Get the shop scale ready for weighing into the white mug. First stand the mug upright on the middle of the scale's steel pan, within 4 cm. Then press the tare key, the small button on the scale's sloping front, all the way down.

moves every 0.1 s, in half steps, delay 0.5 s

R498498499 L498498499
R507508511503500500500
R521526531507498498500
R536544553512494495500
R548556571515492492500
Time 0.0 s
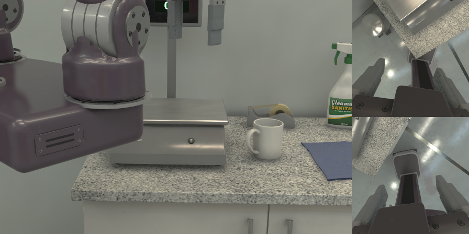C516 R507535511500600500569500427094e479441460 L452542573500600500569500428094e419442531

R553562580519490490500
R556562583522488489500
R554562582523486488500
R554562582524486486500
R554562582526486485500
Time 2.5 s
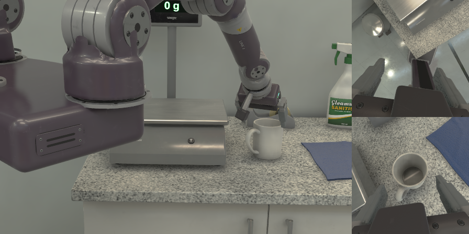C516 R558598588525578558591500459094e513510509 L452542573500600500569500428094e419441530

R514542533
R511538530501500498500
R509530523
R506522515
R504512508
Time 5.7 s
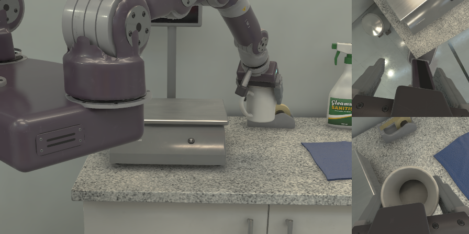C516 R557584602524578558593499463083e513507516 L452542573500600500569500428094e419441530

R394494537502482501500
R395496535503482500500
R397498534501482498500
R399502533500482500500
R410512530502484501500
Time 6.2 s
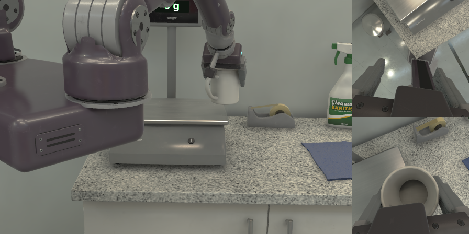C516 R531577612515578561597499477083e502498520 L452542573500600500569500428094e419442530

R428518524502488501500
R454524514500492500500
R478520505
R491512498502498501500
hold
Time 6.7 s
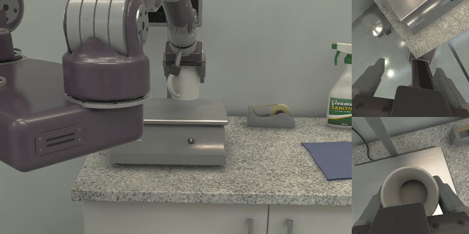C516 R504578622505578563600499493083e489502525 L452542573500600500569500428094e419441530

hold
R500494497
hold
hold
hold
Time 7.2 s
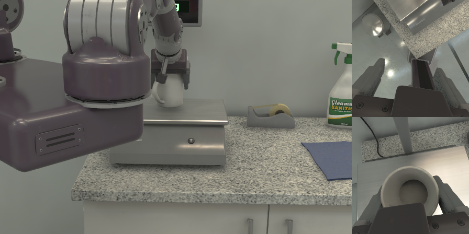C516 R496584626502578563600500498083e485510527 L452542573500600500569500428094e419442530

hold
hold
R502494494
hold
R501496496
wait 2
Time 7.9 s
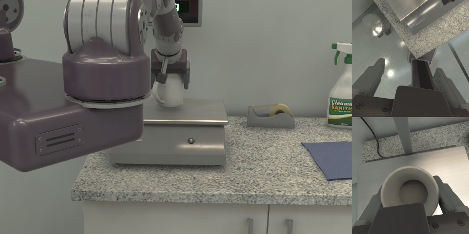C516 R496584626502577563600500498083e485510527 L452542573500600500569500428094e419442530

R500498497500500500500
R498502496497500500500
R499508494493500499500
R499510494493500499500
R499506494
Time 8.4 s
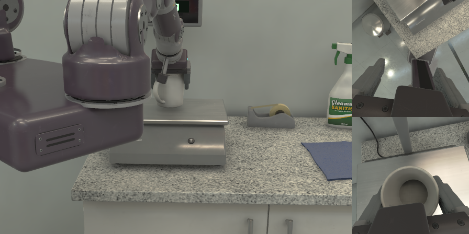C516 R496584626502578563600500498083e485510527 L452542573500600500569500428094e419442530

R499504494
R501504496
R499496494
hold
hold
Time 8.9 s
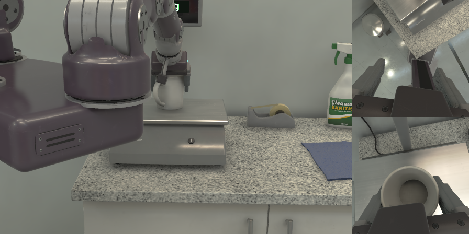C516 R496586626502580560600499498083e485513527 L452542573500600500569500428094e419442530

hold
hold
hold
R501496496500500500511
hold
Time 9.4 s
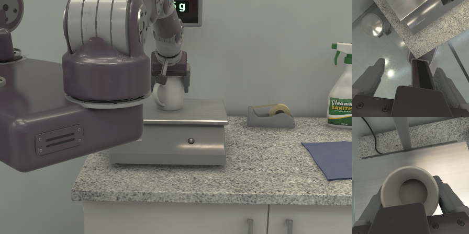C516 R496586625502580560600499498083e485513527 L452542573500600500569500428094e419442531

hold
hold
R499494494
R499478479
R499458460
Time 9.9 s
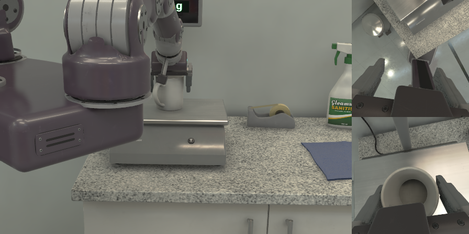C516 R496586625502580560600499498094e485513527 L452542573500600500569500428094e419441530

R500440440500502500500
R502436426
R510456412497502500500
R522486404494502501460
R531522406493500502460
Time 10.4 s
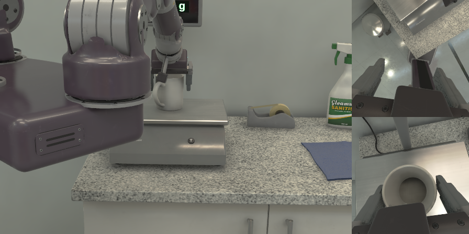C516 R496583623502580560600499498094e485510527 L452542573500600500569500428094e419442530

R536546410492500501460
R537558411492502501460
R535560414492502501461
R532564420492500501500
R531570432492500501500
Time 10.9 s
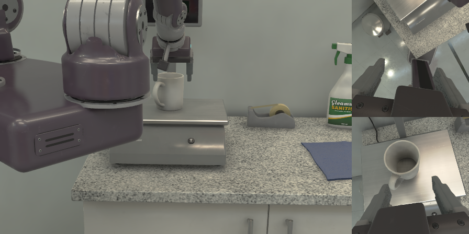C516 R498574603503581559600499496064e486484517 L452542573500600500569500428094e419442531

R522576458493500499500
R512572486
R506554502497498500500
R501534508
hold
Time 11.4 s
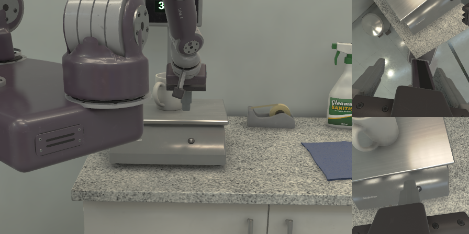C516 R507590582502584554600500496000e491490506 L452542573500600500569500428094e419442531

R498502499
hold
R500498497
hold
hold
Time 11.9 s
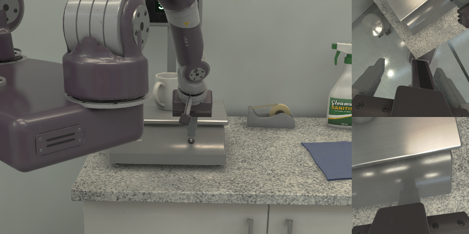C516 R510604581501586551600501497000e493503507 L452542573500600500569500428094e419442531

R498498499
R498498499
R498498499
hold
hold
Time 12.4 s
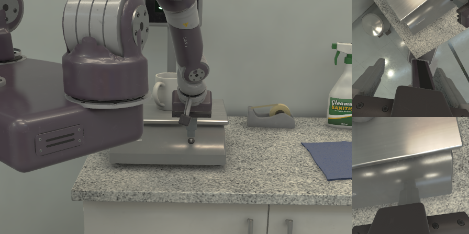C516 R510604581501586551600500497000e493503507 L452542573500600500569500428094e419442531

R500500497
R500504497
R500508497
R501510496
R501510496
R501508496
R501510496
R501510498
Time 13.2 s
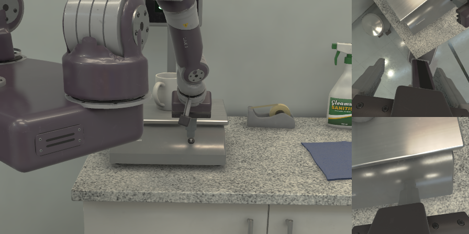C516 R510605581501586551600500497000e493504508 L452542573500600500569500428094e419442531

R500508500
R499504502
R499504502
R499504502
R499504502
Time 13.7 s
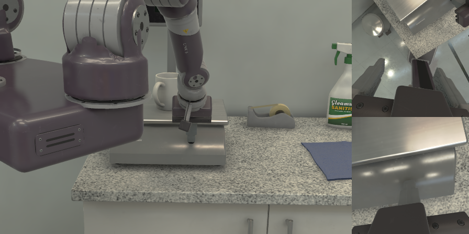C516 R510608581501586551600500497000e494507507 L452542573500600500569500428094e419442531

R499506504
R500500500
hold
hold
hold
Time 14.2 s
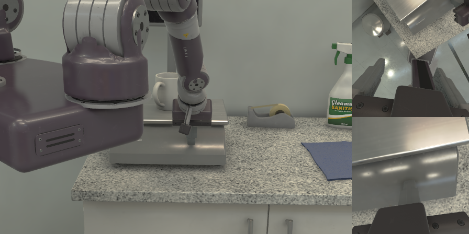C516 R510610581501586551600500497000e494509508 L452542573500600500569500428094e419442531

hold
hold
R499478486
R499454473500500500540
R499428457500500500540
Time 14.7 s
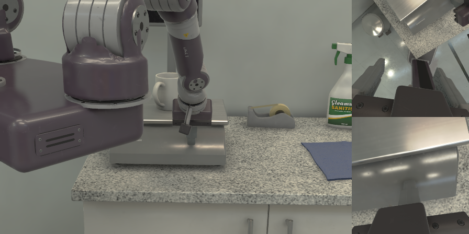C516 R510610581501586551600500497000e494509508 L452542573500600500569500428094e419442531

R497414448500500500540
R498416446500500500540
R499428455500500500540
R500450469500500500515
R500470482
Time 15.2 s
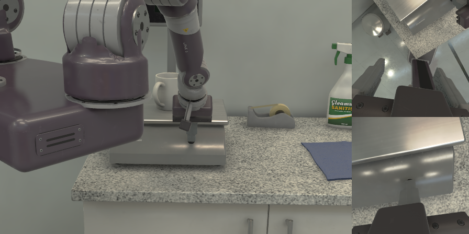C516 R510605579501586551600500497009e493504505 L452542573500600500569500428094e419442531

R500488490497500500500
hold
hold
hold
hold
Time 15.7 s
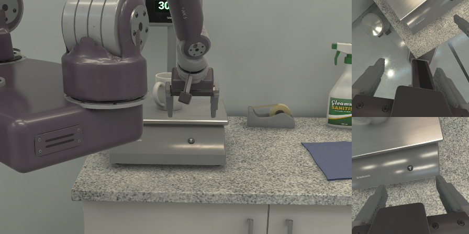C516 R509587568502585552600500497093e491487494 L452542573500600500569500428094e419442531

hold
hold
hold
hold
hold
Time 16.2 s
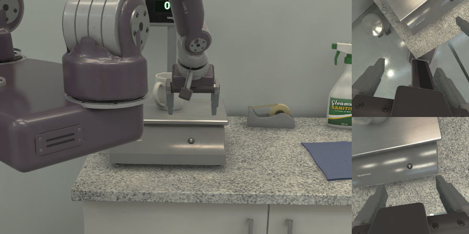C516 R510585567501586551600500497093e491485494 L452542573500600500569500428094e419442531

hold
hold
hold
hold
hold
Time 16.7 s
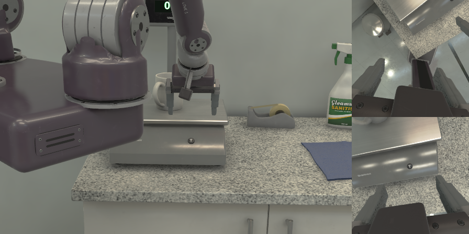C516 R510585567501586551600500497093e491485494 L452542573500600500569500428094e419442531

hold
hold
hold
hold
hold
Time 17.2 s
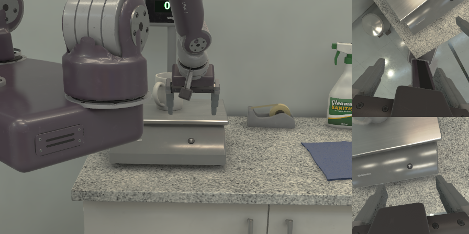C516 R510585567502586551600500497093e491485494 L452542573500600500569500428094e419442531

done
